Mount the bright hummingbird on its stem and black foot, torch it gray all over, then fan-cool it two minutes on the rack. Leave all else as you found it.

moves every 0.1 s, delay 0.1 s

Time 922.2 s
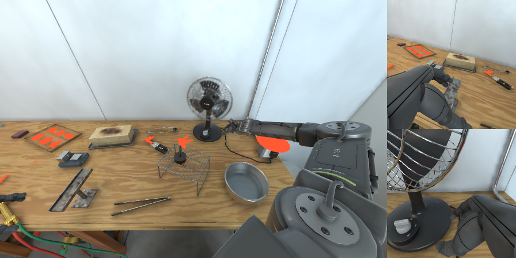C538 R544628406443579524539500592029t513510604i512568606m505536562r492534555l482533550e595563315 L385595284558567547563500423078t513506604i520415605m505416606r492466555l482467550e382566170 E464538

hold
hold
hold
hold
hold
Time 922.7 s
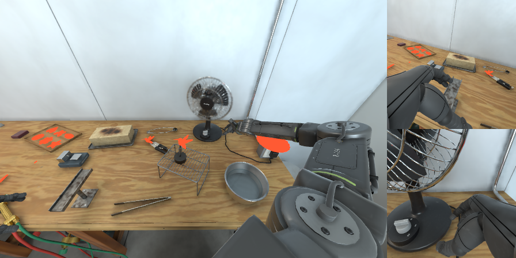C538 R544628406443579524539500592029t513510604i512568606m505536562r492534555l482533550e595563315 L385595284558567547563500423078t513506604i520415605m505416606r492466555l482467550e382566170 E464538

hold
hold
hold
hold
hold
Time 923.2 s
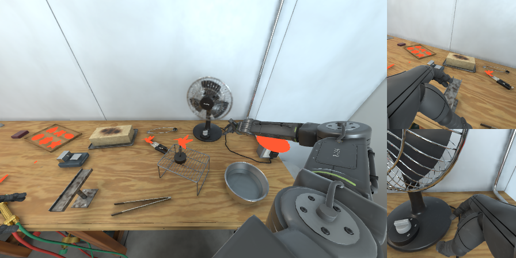C538 R544628406443579524539500592029t513510604i512568606m505536562r492534555l482533550e595563315 L385595284558567547563500423078t513506604i520415605m505416606r492466555l482467550e382566170 E464538

hold
hold
hold
hold
hold
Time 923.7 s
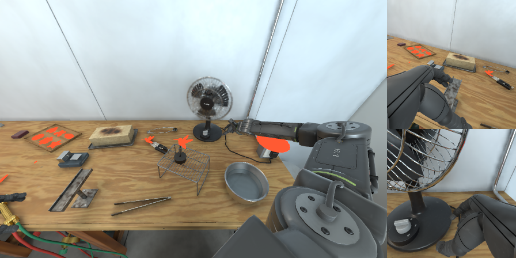C538 R544628406443579524539500592029t513510604i512568606m505536562r492534555l482533550e595563315 L385595284558567547563500423078t513506604i520415605m505416606r492466555l482467550e382566170 E464538

hold
hold
hold
hold
hold
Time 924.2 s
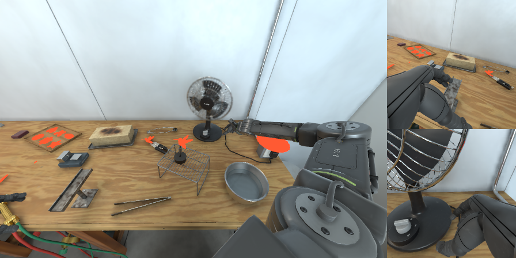C538 R544628406443579524539500592029t513510604i512568606m505536562r492534555l482533550e595563315 L385595284558567547563500423078t513506604i520415605m505416606r492466555l482467550e382566170 E464538

hold
hold
hold
hold
hold
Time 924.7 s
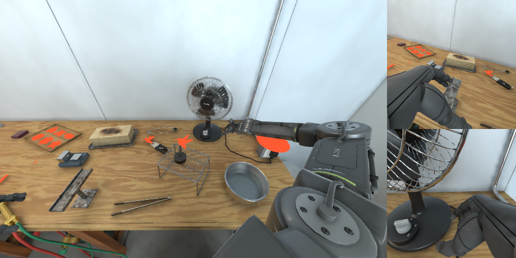C538 R544628406443579524539500592029t513510604i512568606m505536562r492534555l482533550e595563315 L385595284558567547563500423078t513506604i520415605m505416606r492466555l482467550e382566170 E464538

hold
hold
hold
hold
hold
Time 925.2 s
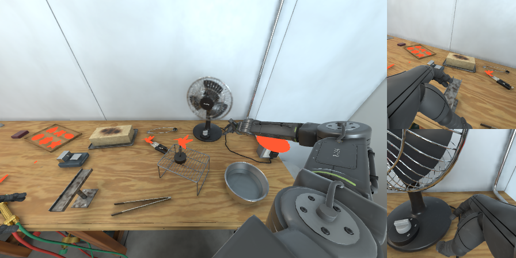C538 R544628406443579524539500592029t513510604i512568606m505536562r492534555l482533550e595563315 L385595284558567547563500423078t513506604i520415605m505416606r492466555l482467550e382566170 E464538

hold
hold
hold
hold
hold
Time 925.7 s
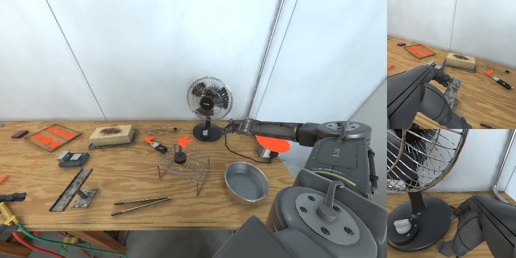C538 R544628406443579524539500592029t513510604i512568606m505536562r492534555l482533550e595563315 L385595284558567547563500423078t513506604i520415605m505416606r492466555l482467550e382566170 E464538

hold
hold
hold
hold
hold
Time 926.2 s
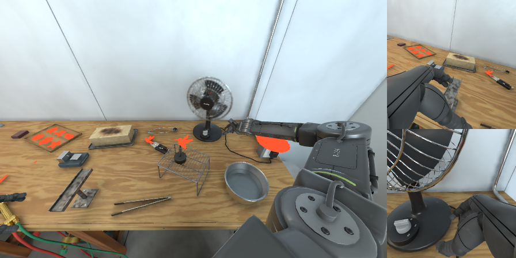C538 R544628406443579524539500592029t513510604i512568606m505536562r492534555l482533550e595563315 L385595284558567547563500423078t513506604i520415605m505416606r492466555l482467550e382566170 E464538

hold
hold
hold
hold
hold
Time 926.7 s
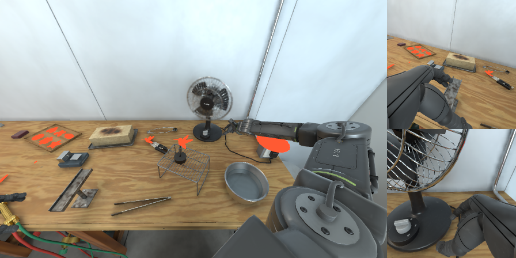C538 R544628406443579524539500592029t513510604i512568606m505536562r492534555l482533550e595563315 L385595284558567547563500423078t513506604i520415605m505416606r492466555l482467550e382566170 E464538

hold
hold
hold
hold
hold
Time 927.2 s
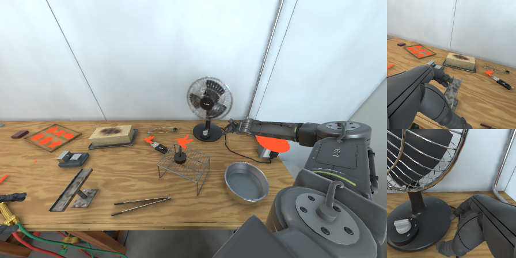C538 R544628406443579524539500592029t513510604i512568606m505536562r492534555l482533550e595563315 L385595284558567547563500423078t513506604i520415605m505416606r492466555l482467550e382566170 E464538

hold
hold
hold
hold
hold
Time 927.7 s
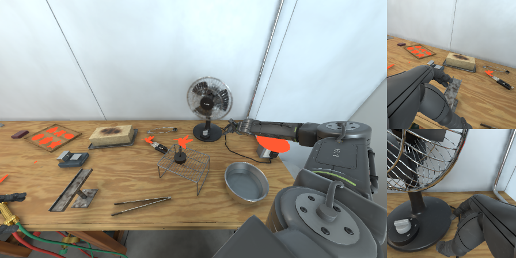C538 R544628406443579524539500592029t513510604i512568606m505536562r492534555l482533550e595563315 L385595284558567547563500423078t513506604i520415605m505416606r492466555l482467550e382566170 E464538

hold
hold
hold
hold
hold
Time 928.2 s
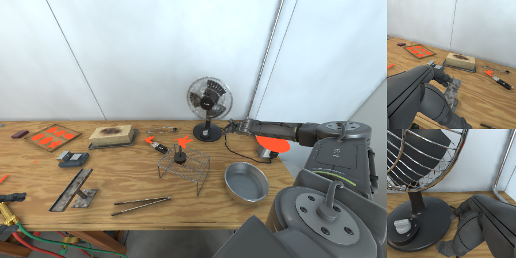C538 R544628406443579524539500592029t513510604i512568606m505536562r492534555l482533550e595563315 L385595284558567547563500423078t513506604i520415605m505416606r492466555l482467550e382566170 E464538

hold
hold
hold
hold
hold
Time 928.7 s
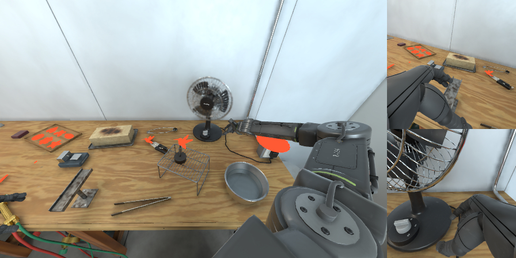C538 R544628406443579524539500592029t513510604i512568606m505536562r492534555l482533550e595563315 L385595284558567547563500423078t513506604i520415605m505416606r492466555l482467550e382566170 E464538

hold
hold
hold
hold
hold
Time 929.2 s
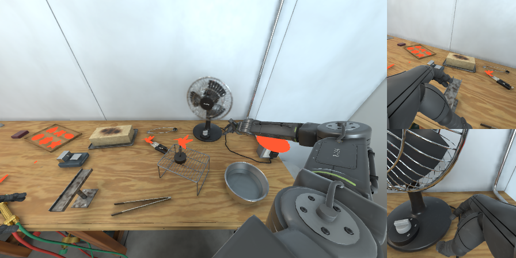C538 R544628406443579524539500592029t513510604i512568606m505536562r492534555l482533550e595563315 L385595284558567547563500423078t513506604i520415605m505416606r492466555l482467550e382566170 E464538

hold
hold
hold
hold
hold
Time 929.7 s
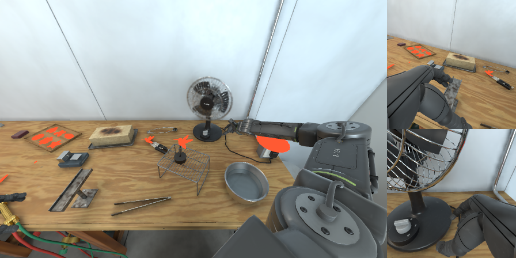C538 R544628406443579524539500592029t513510604i512568606m505536562r492534555l482533550e595563315 L385595284558567547563500423078t513506604i520415605m505416606r492466555l482467550e382566170 E464538

hold
hold
hold
hold
hold
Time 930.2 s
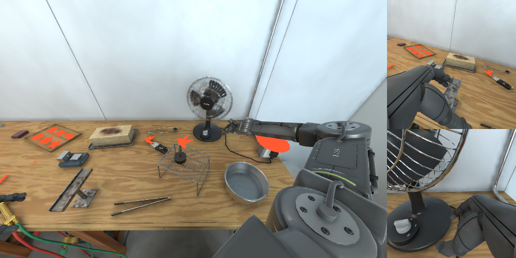C538 R544628406443579524539500592029t513510604i512568606m505536562r492534555l482533550e595563315 L385595284558567547563500423078t513506604i520415605m505416606r492466555l482467550e382566170 E464538

hold
hold
hold
hold
hold
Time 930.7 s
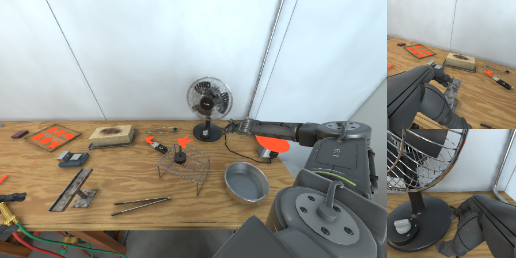C538 R544628406443579524539500592029t513510604i512568606m505536562r492534555l482533550e595563315 L385595284558567547563500423078t513506604i520415605m505416606r492466555l482467550e382566170 E464538

hold
hold
hold
hold
hold
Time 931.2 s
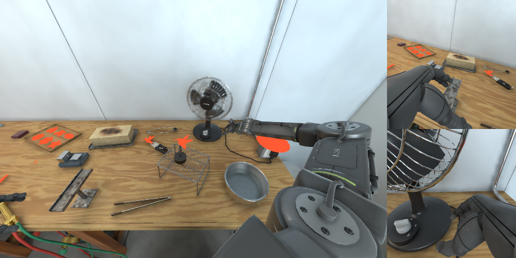C538 R544628406443579524539500592029t513510604i512568606m505536562r492534555l482533550e595563315 L385595284558567547563500423078t513506604i520415605m505416606r492466555l482467550e382566170 E464538

hold
hold
hold
hold
hold
